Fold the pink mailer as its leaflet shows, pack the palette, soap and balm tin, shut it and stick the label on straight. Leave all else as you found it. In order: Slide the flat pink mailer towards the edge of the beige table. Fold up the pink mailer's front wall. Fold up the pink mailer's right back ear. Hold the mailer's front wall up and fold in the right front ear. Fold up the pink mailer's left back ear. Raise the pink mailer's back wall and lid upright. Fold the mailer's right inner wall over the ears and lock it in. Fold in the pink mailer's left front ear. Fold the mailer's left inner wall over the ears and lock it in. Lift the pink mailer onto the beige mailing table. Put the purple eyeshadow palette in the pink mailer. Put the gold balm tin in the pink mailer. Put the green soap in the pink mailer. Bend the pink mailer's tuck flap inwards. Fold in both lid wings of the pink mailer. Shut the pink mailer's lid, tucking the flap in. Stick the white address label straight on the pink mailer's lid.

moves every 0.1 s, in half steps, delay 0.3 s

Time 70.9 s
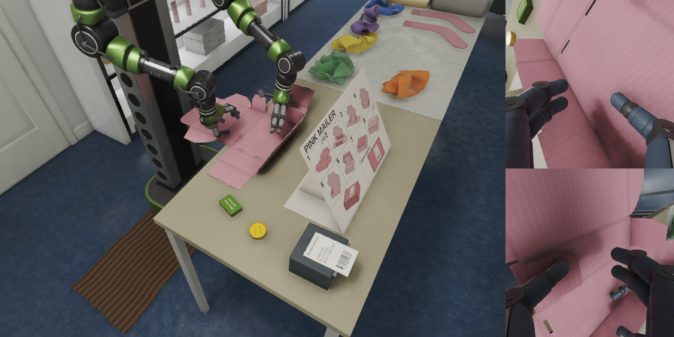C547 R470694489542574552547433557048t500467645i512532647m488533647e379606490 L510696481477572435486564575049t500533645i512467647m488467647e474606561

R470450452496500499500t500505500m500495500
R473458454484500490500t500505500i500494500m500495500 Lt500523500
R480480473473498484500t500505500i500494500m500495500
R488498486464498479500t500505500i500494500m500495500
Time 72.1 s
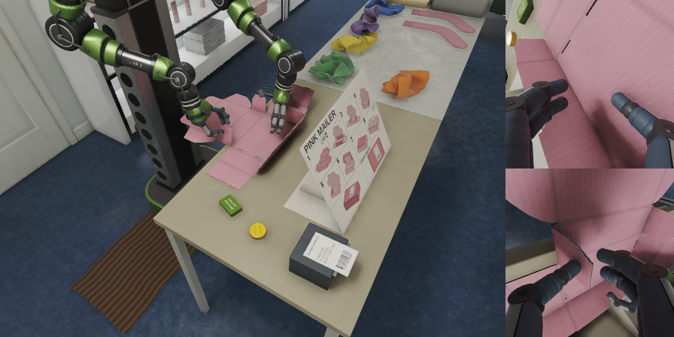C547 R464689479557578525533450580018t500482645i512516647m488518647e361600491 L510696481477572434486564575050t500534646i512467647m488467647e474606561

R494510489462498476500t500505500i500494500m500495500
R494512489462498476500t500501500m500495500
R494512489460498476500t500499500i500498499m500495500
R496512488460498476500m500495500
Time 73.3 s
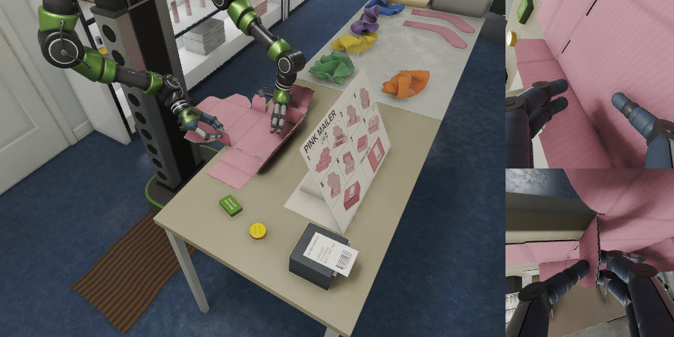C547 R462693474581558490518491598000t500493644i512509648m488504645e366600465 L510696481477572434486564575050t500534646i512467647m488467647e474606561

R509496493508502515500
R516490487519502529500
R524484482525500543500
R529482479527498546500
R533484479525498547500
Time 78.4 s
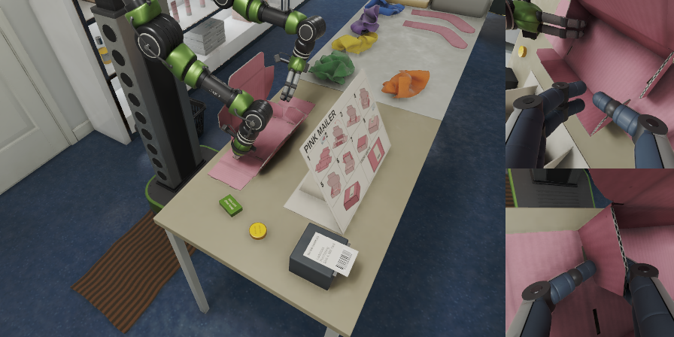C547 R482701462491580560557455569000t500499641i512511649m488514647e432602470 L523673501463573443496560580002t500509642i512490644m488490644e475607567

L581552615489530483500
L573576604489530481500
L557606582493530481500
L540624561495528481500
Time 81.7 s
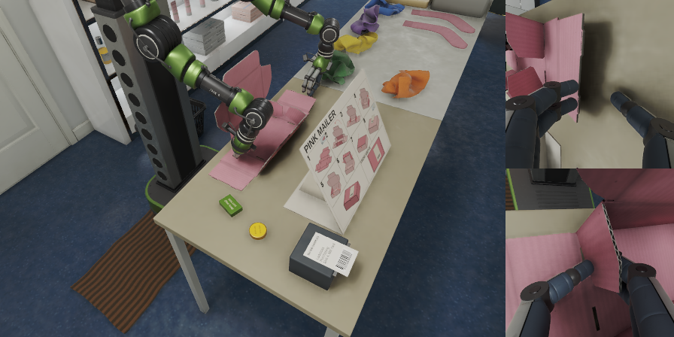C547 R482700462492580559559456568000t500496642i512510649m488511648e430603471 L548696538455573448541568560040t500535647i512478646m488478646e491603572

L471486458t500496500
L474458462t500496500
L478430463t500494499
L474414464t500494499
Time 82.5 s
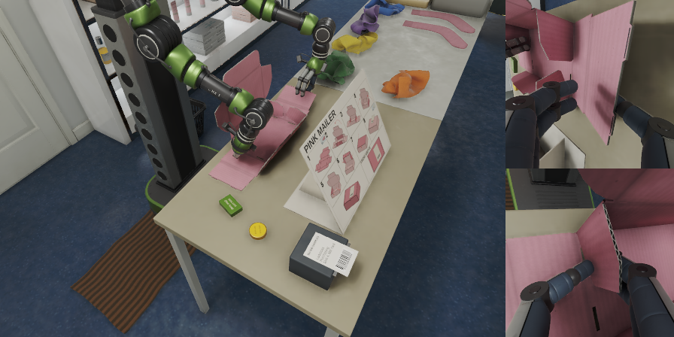C547 R482700462492580559559456568000t500496642i512510649m488511648e430603471 L539688524454572448541569560031t500526646i512478646m488478646e481606570

L456444436
L469460456496500503500
L490474485493500505500t500498500
L516486528491500505500
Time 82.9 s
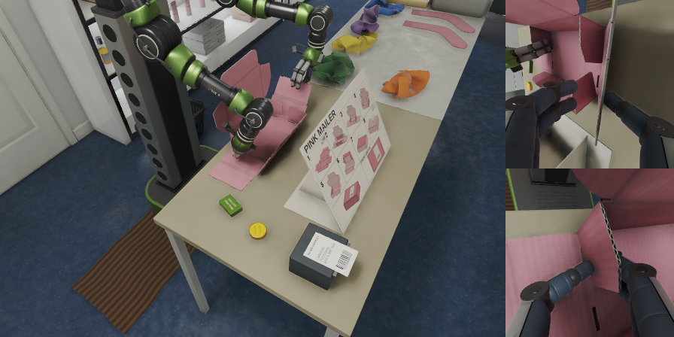C547 R482700462492580559559456568000t500497642i512510649m488511648e430603471 L533674516455572448541569560029t500524646i512478646m488478646e474607571

L537496559491500505500
L548510576491500505500
Rt500503499m500494498 L548524578491500507500
L544542572491500507500
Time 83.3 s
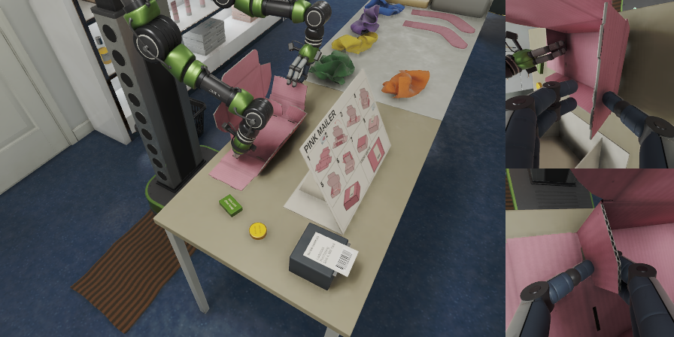C547 R482700462492580560559456567000t500496642i512510649m488511648e430603471 L531669512453570446539571558028t500523646i512478646m488478646e473607571

L539558569489502508500
L536568563489500506500t500501500
L535576559491500505500
L532580550494500503500
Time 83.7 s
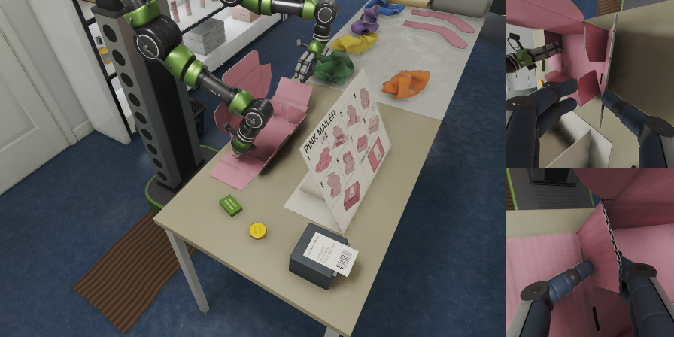C547 R482700462492580559559456567000t500497642i512510649m488511648e430603471 L540673525450564442536577553027t500522646i512478646m488478646e481606572

L527580542
L516558526500500500500
L506530513
hold
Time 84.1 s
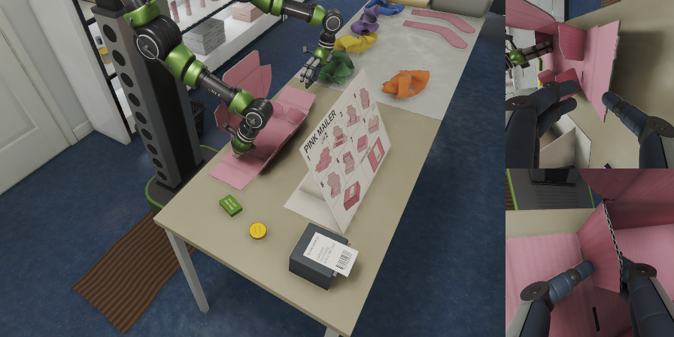C547 R482700462492580559559456568000t500497642i512510649m488511648e430603471 L545684534447559438533581549028t500523646i512478646m488478646e490603573

hold
hold
hold
hold
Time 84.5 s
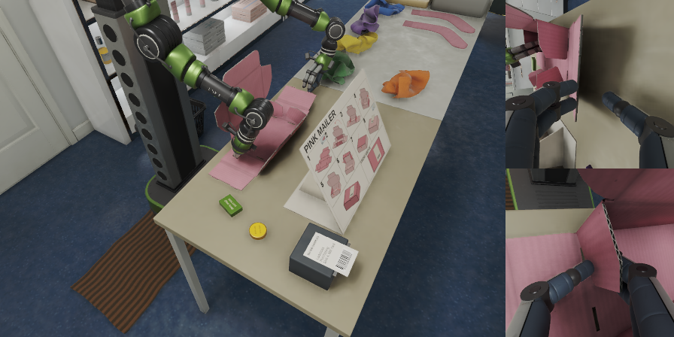C547 R482700462492580559559456568000t500497642i512510649m488511648e430603471 L548692538447558438533581548028t500523646i512478646m488478646e498600573

L500510498502500498500t500494500i500504500m500504500
L499522496503500495500
L499532494505502495500i500504500m500504500
L501534492507502495500t500499499i500501500m500501500
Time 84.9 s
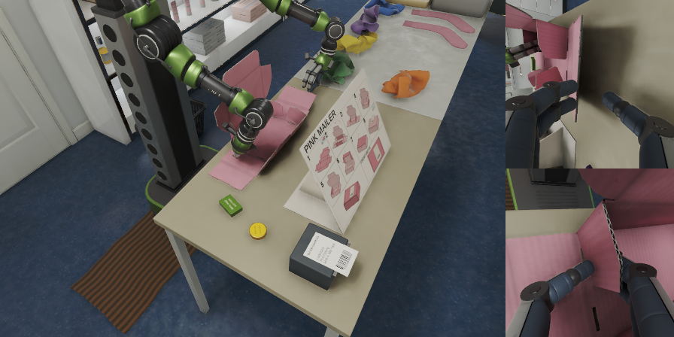C547 R482700462492580559559456568000t500497642i512510649m488511648e430603471 L547692537447559438533581549028t500523646i512478646m488478646e497600573

Rt500504499 L499524494t500493497i500504499m500504499
Lt500486495i500510497m500508498
Lt500481492i500515495m500512496
Lt500485493m500511496
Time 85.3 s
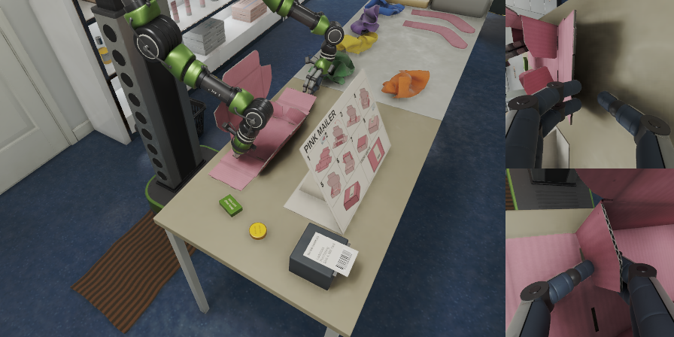C547 R482700462492580559559456568000t500497642i512510649m488512648e430603471 L548697537448562440535579551018t500517645i512482646m488484645e500599572

Lt500511505i500494503m500494503
Li500491504
hold
hold
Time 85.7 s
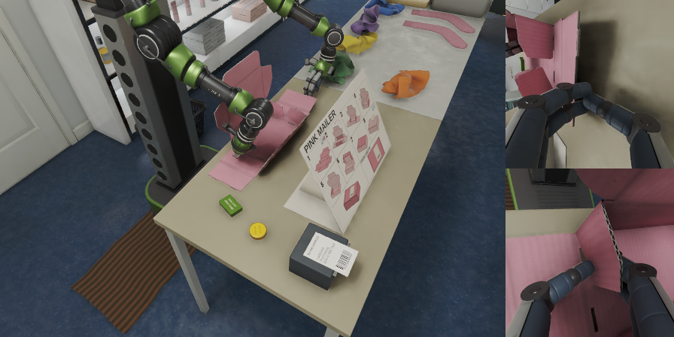C547 R482700462492580559559456568000t500497642i512510649m488512648e430603471 L548698536449562441536578551000t500501639i512493643m488493643e501598571

R496498501 L498498500t500502500m500495501
Lm500495502
Lm500495502
Lm500495502
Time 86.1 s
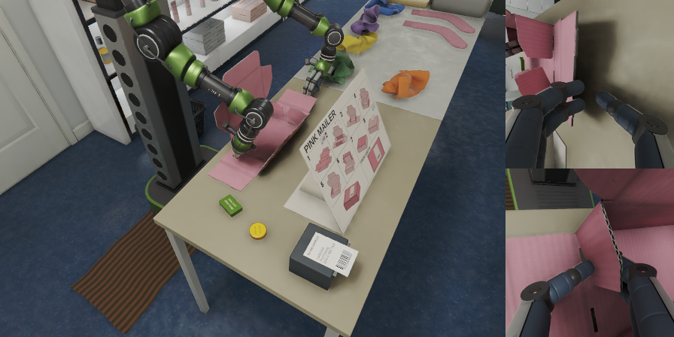C547 R482700462491580559559456568000t500497642i512510649m488512648e430603471 L548698537449562441536578551013t500516646i512485647m488488646e501598571

hold
R498500502
L493498497t500509500i500492500m500486501
L491498491498500500500t500517500i500483500m500475500
L485490484496500503500t500524500i500476500m500465498
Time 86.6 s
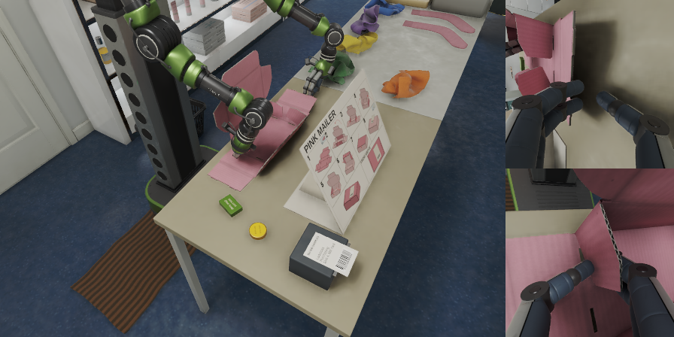C547 R482700462492580559559456568000t500497642i512510649m488512648e429603471 L548698537449562441536578551015t500516645i512485647m488485647e501598571

Rt500504498i500491497 L481478479t500526500i500473500m500456496
L476466473496500503500t500535499i500472500m500450493
L470458466498502502500t500539497i500476499m500453490
L466456461t500536495i500484499m500472493
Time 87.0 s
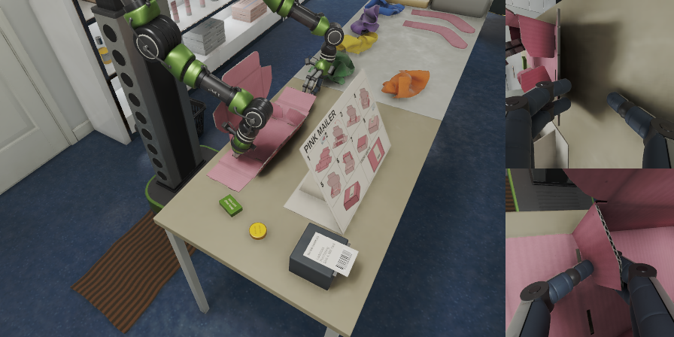C547 R482700462491580559559457568000t500496642i512509648m488512648e429603472 L548697536449561440535579550049t500532645i512467647m488465645e501598572

L463458457t500530493m500487496
L460464453t500521494m500510506
L460470450t500510497m500521509
L460472448t500492503i500498500m500521508
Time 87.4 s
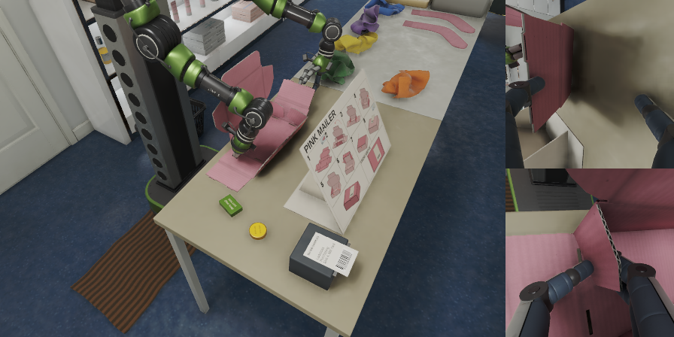C547 R482700462491580559559456568000t500496642i512509649m488512648e430603471 L544689530448561440535579550123t500567644i512440647m488415637e492602571

L459476446496500503500t500484505m500517505
R498502500 L459480446t500484505i500495500m500517505
R500506500 L461488447t500490503i500493499m500519505
R500512500 L464494451t500495501i500492499m500520505
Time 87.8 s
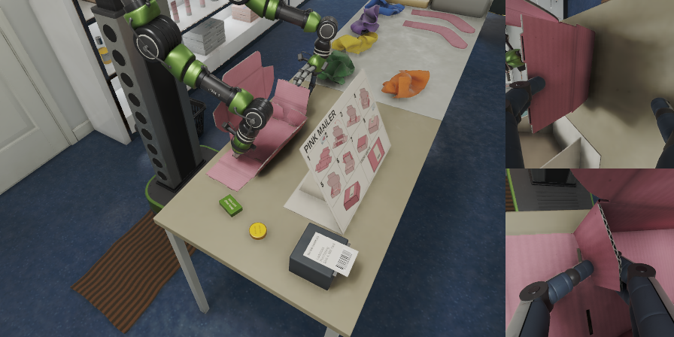C547 R482700462491580559559456568000t500496642i512509649m488512648e430603471 L537683521447560439535580549122t500573643i512442647m488426643e483605570

R502516500500502500500 L466500453i500491498m500521504
R500518500 L472510464504498497500i500497499m500517503
R500518500 L484520478509498495500m500518503
R500518500t500501501i500489495m500490496 L495526493515498490500i500496499m500518503
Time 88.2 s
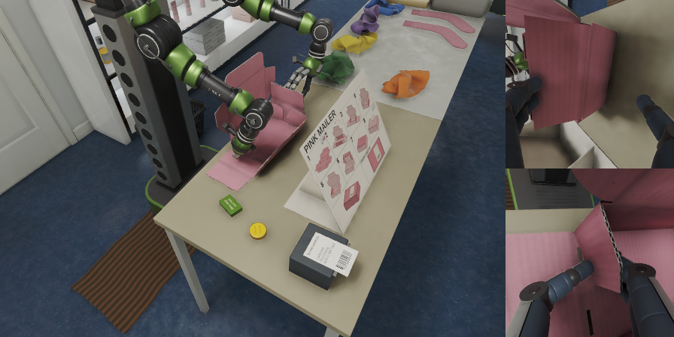C547 R482701462491580559559456568000t500496642i512509649m488512648e431602471 L531682513447558439534581548111t500564645i512439647m488434646e480606570

L500526500519500489500i500496499
L503522504520500487500i500496499m500516502
L505518505520500487500i500501500
L505516503520498487500m500506500
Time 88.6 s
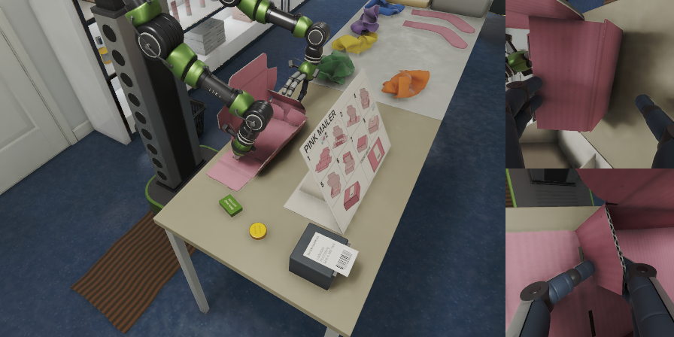C547 R482701462492580560559456567000t500497641i512510648m488513648e432601470 L529684510449563441536578551108t500563645i512437646m488440647e479606569

L503512504518498485500m500502500
L503512504516498485500m500499500
L503510504516496483500m500497500
L503508504512496486500m500497500
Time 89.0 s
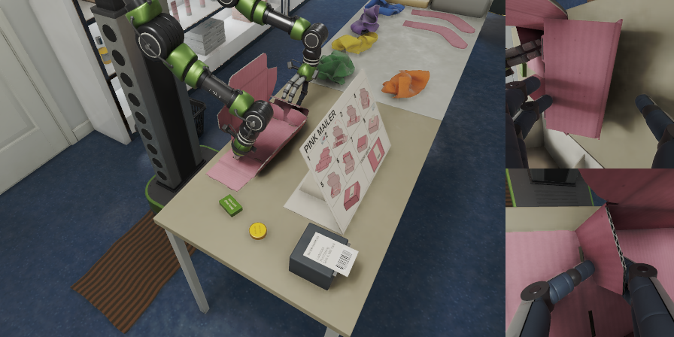C547 R482701462492579560559455567000t500497642i512510648m488513647e433601470 L530688511454572448541569560104t500563645i512437646m488449648e477606568

Lm500497500
L502504500504500497500m500497499
L502502498m500497499
Lm500498500
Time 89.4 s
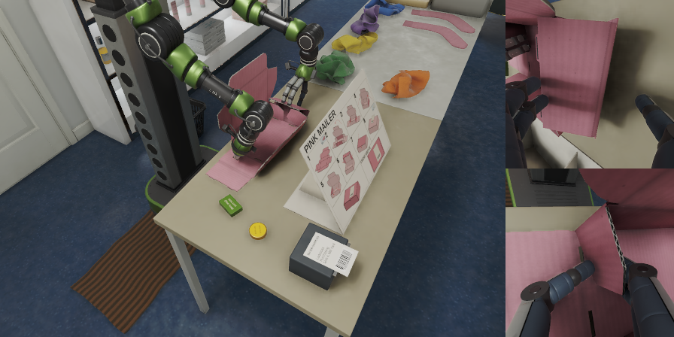C547 R482701462492579560559455567000t500497642i512510648m488513647e433601470 L530689512462580454546559566106t500563645i512437646m488442647e474607569

Lm500499500
hold
hold
L501502496
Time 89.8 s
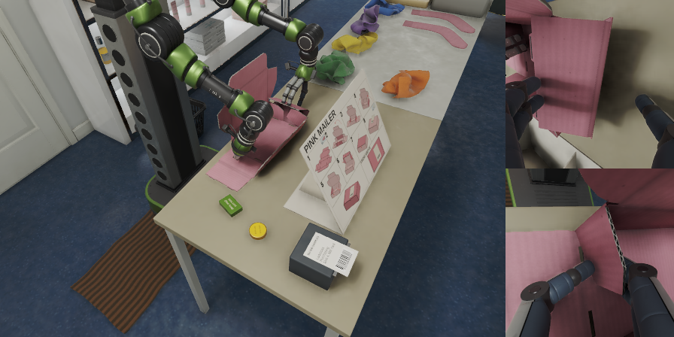C547 R482701462492579560559455567000t500497642i512510648m488513647e433601470 L530689512462580454546559566109t500563645i512437646m488438647e474607569

hold
hold
L504502497
hold
hold
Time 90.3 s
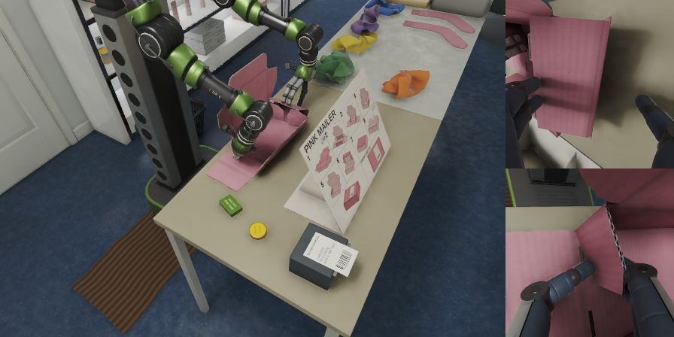C547 R482701462492580560559455567000t500497642i512510648m488513647e433601470 L530690512462580454546559566109t500563645i512437646m488438646e474607568

L501502496496500503500t500495500i500506500
L501502494493500505500t500488500i500513500m500501500
L501502492489502508500t500488500i500513500
L501502492489502508500t500488500i500514501
L501502492489504510500t500488500i500514501
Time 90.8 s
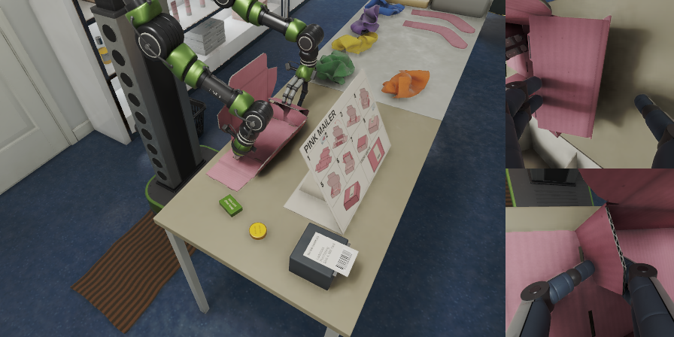C547 R482701462492580560559455567000t500497642i512510648m488513647e433601470 L530690511461580454546560565105t500560645i512439646m488438646e474607568

L499502492489504510500t500488500i500513500
L499504492489504510500t500494500i500512500
L499504494487504508500t500495500i500505500
L499504494487502508500t500497500i500505500
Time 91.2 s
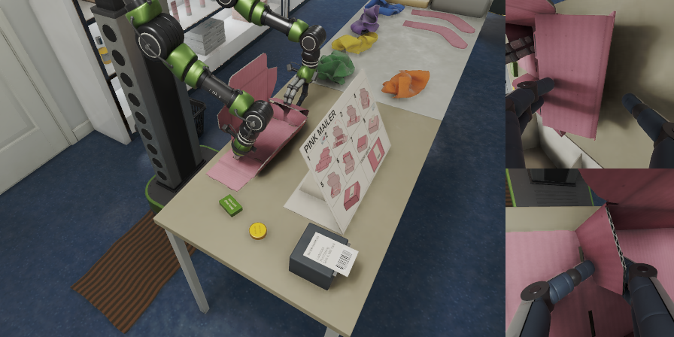C547 R482701462492580560559455567000t500497642i512510648m488513647e432601470 L530690510457574449544567560082t500545645i512454647m488438646e476606568

L501502496487502508500t500497500i500503500m500504501
L501502496489500510500t500486498i500511499m500514502
L501502496489500510500t500474493i500521496m500524501
L501504496489500510500t500466487i500529493m500531498
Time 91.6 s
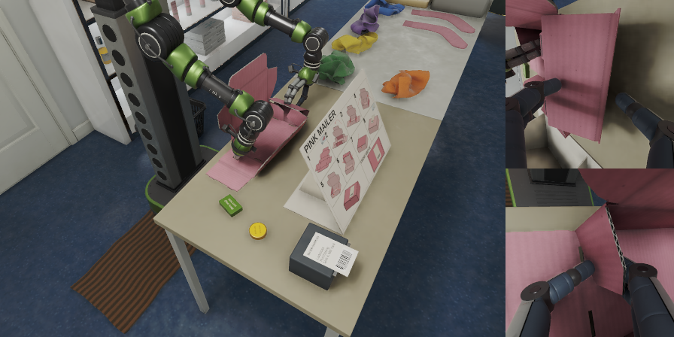C547 R482701462492580560559455567000t500497642i512510648m488513647e432601470 L530690509452568445541573554072t500538645i512460646m488438646e479606567

L501504496487500510500t500475490m500524497
L501502496487500508500t500485496i500518497m500516497
L499504496489500508500t500499503i500510500m500502500
L499504496493500505500t500507506i500504501m500492501
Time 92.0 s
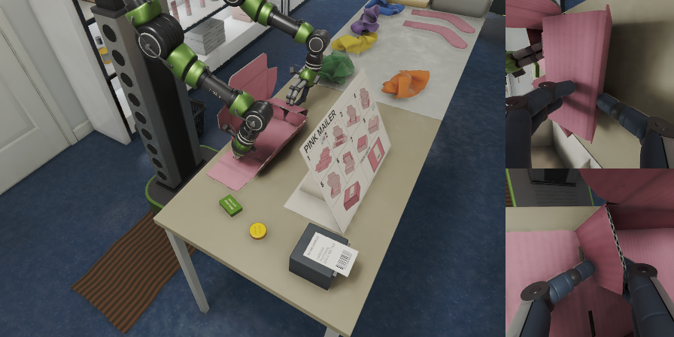C547 R482701462492580560559455567000t500497642i512510648m488513647e432601470 L530690508448561440537579548024t500512638i512478643m488465647e482605567

Lt500513506i500499501m500485501
Lt500513505i500497501m500487501
Lt500515504i500492502m500506501
L499502496t500519502i500483501m500503500
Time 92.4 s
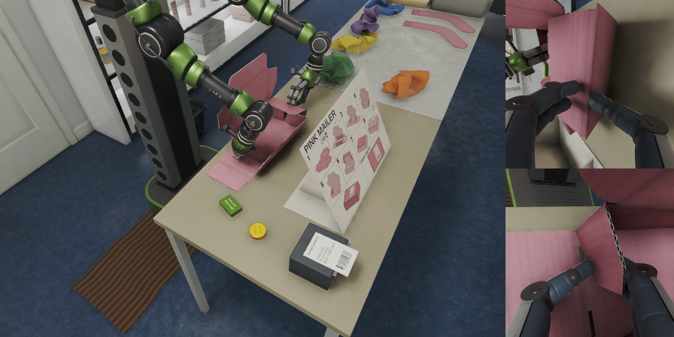C547 R482701462492580560559455567000t500497642i512510648m488513647e433601470 L530690508445554436533584543019t500510641i512481645m488469646e485604566

Lt500516501i500482501m500502500
Li500485500
Li500495500m500498500
R500500498500500500500 Lt500502500i500502500
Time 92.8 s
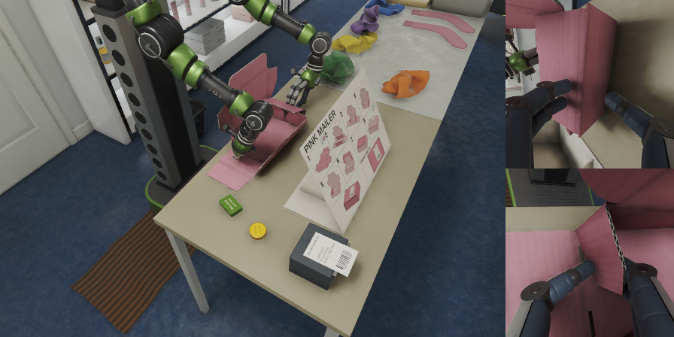C547 R482701462492580560559455567000t500497642i512510648m488513647e432601470 L530690508445554436533584543046t500530645i512469646m488467647e486604566

Li500505500m500499500
Lm500499500
R500502500
hold
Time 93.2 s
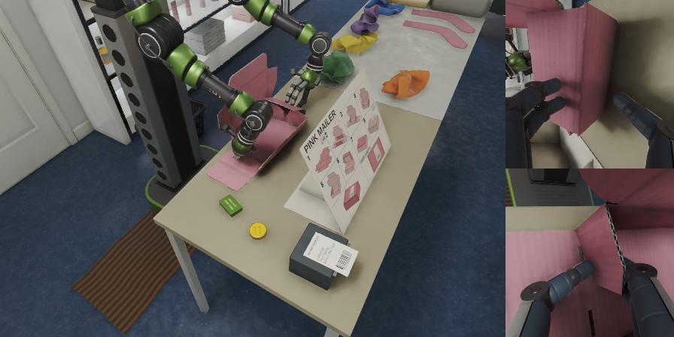C547 R482701462492580560559455567000t500497642i512510648m488512648e432601470 L530690508445554436533584543058t500537645i512461647m488464647e486604566

hold
R498512502498502500500 L496498503504500497500
R499520504 L497498505507500495500m500501500
R499520504498504500500 L496500503504500497500
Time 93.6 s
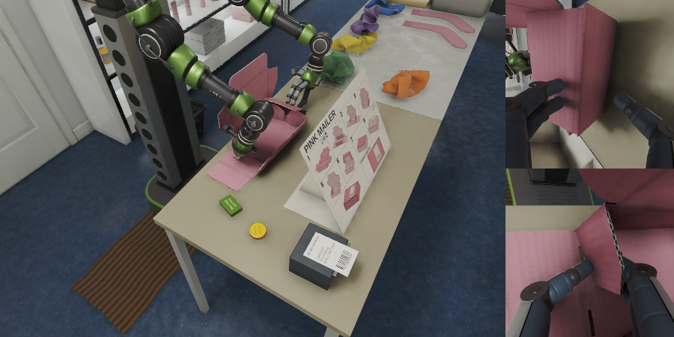C547 R483701462491579560559455567000t500496642i512509648m488512648e432602470 L530690508445554436533584543057t500537645i512464647m488463647e485604566

R499520504 L498502500498500502500
R499520504498502500500
L502502498496500503500
L502502498m500502500
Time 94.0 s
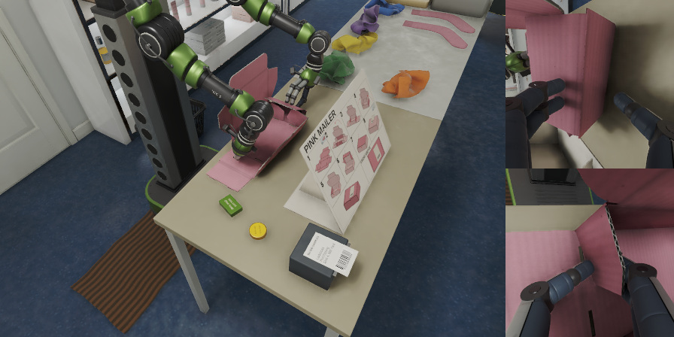C547 R483701462492580560559456567000t500497642i512509648m488512647e433601470 L530690509446557438535582545057t500537645i512464647m488463647e484604567

hold
hold
L494496485504500499500
L489492469508502497500
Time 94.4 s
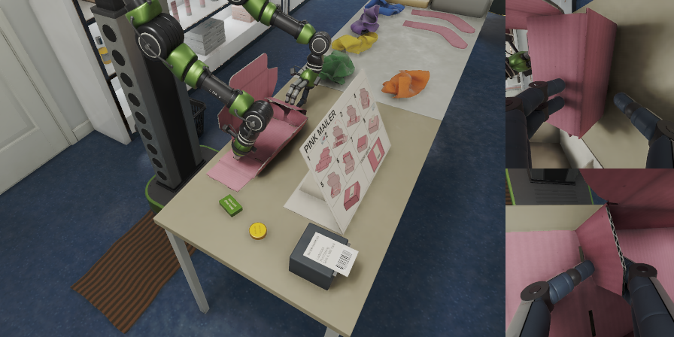C547 R483701462492580560559455567000t500497642i512510648m488512647e432601470 L530690508445554436533584543057t500537645i512464647m488463647e485604567

L484486460513502492500m500502500
L481482458516502487500
L480482461524500482500
L478486463529500479500
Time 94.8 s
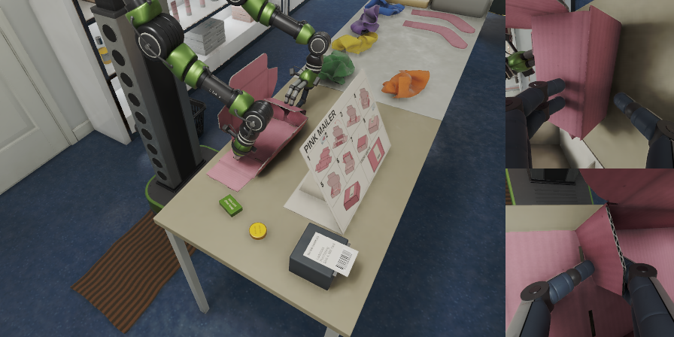C547 R483701462492580560559455567000t500497642i512509648m488512647e432601470 L529689506446556438534583545056t500537645i512464647m488464646e484604566

L478492465534500474500
L479498469536500474500
L479502471536500472500
L479504471534500474500m500499501
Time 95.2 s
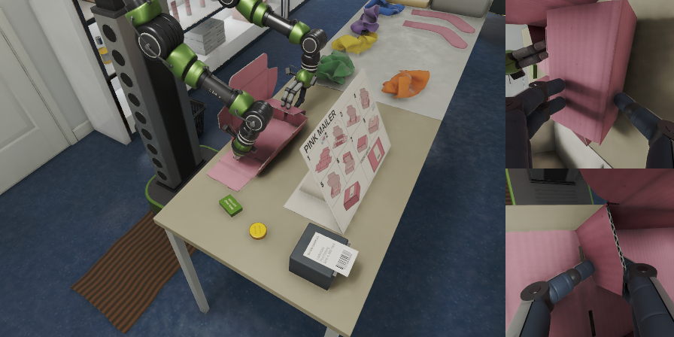C547 R483701462492580560559455567000t500497642i512510648m488512647e433601470 L526686500452569446542572555056t500537645i512464647m488465646e479606565

L484506478526500482500t500498500
hold
Lt500496500
Lm500498502
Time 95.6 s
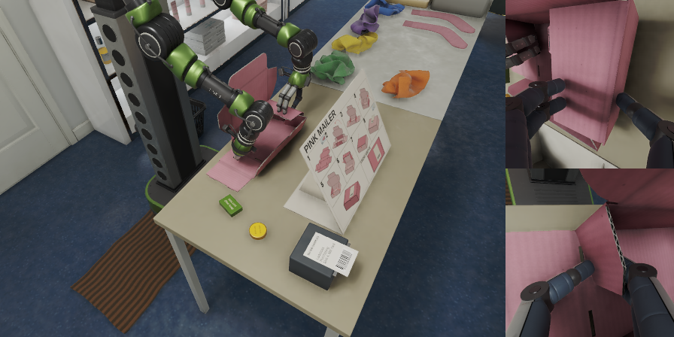C547 R483701462492580560559455567000t500497642i512510648m488512647e433601470 L522686496465586463553550569058t500540645i512464647m488465646e474606562

Lt500495500
L499504496500500502500t500495500
L502502500491500507500t500495500m500498501
L505500503482500513500t500494500
L507498509474500518500
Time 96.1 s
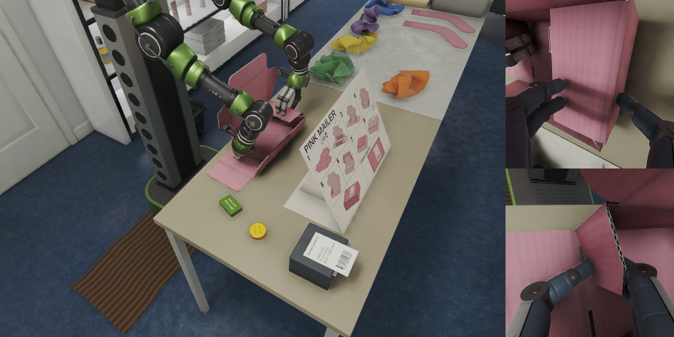C547 R483701462492580560559455567000t500497642i512509648m488512647e432601470 L522686495466587465553549570058t500539646i512464647m488464647e474606562

L508496511473500522500t500494499
L508496511471500523500t500494499m500501499
L508496511473500522500
L507496507480498515500m500501499
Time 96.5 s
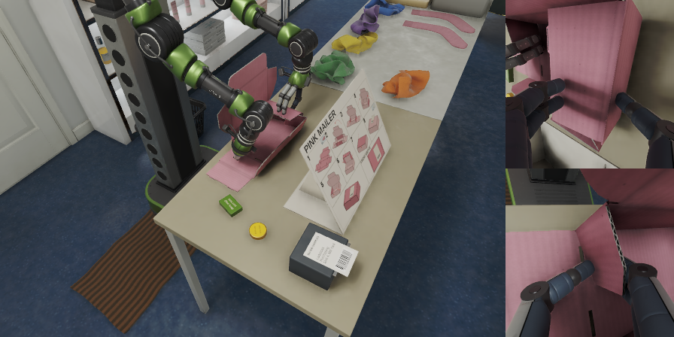C547 R483701462492580560559455567000t500497642i512510648m488512647e432601470 L523686496459579455548561563058t500538646i512464647m488462648e475606564

hold
hold
Lt500498500
hold
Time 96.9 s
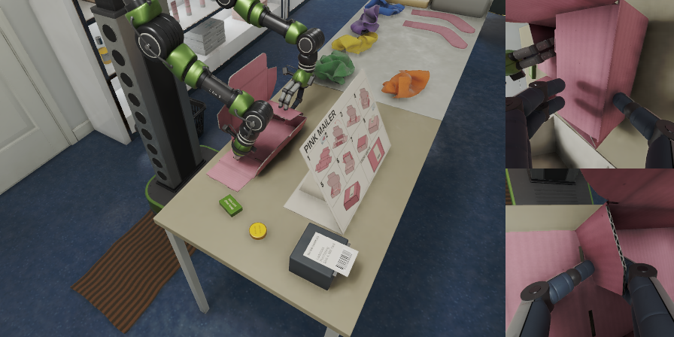C547 R483701462492580560559455567000t500497642i512510648m488512647e432601470 L524685498452569446541572555055t500535645i512464647m488464647e477606565

L500502498
L502508500496500503500t500499500
L502516500491500507500
L504522501489500510500
L502526502487500510500t500501500
L502526500487502510500
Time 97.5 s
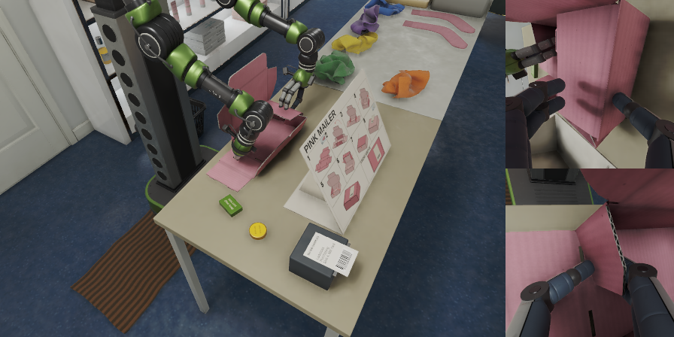C547 R483701462492580560559455567000t500497642i512510648m488512647e432601470 L524685498452568445541573555055t500535645i512464647m488464646e477606565

L502524500487502510500
L502516500t500501500
Lt500501500
L500506498t500502500
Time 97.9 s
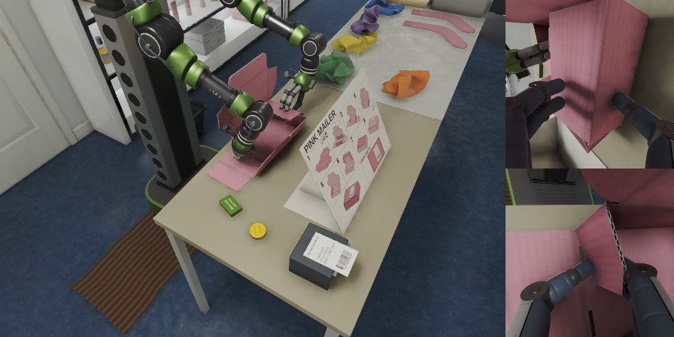C547 R483701462492580560559455567000t500497642i512510648m488512647e432601470 L524689498447560440536580548055t500535645i512464647m488464646e482605564

L500504498m500502500
Lt500502501m500503500
L500504498502500498500t500507501i500497500m500498501
L504504499508506489500t500517500i500487499m500488500
